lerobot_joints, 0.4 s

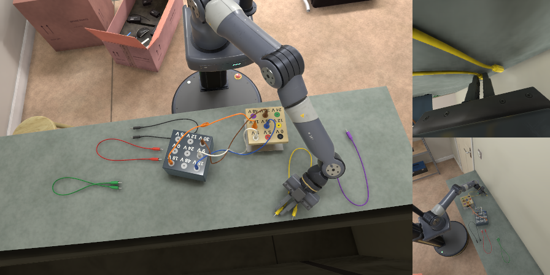R joints -29 90 28 -60 70 -69, 729 169 15, 47 -67 -58, 82 58 0, 10. Torso joints 545. Base. Camera 812 -22 968, -36 -4 -93, 9 99 -8
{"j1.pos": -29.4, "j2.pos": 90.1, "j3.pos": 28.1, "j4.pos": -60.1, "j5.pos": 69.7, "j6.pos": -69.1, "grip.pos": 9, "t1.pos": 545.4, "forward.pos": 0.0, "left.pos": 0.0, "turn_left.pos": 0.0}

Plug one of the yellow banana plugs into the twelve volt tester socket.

{"j1.pos": -27.4, "j2.pos": 79.4, "j3.pos": 35.1, "j4.pos": -51.2, "j5.pos": 71.2, "j6.pos": -72.8, "grip.pos": 0, "t1.pos": 545.4, "forward.pos": 0.1, "left.pos": 0.0, "turn_left.pos": 0.0}
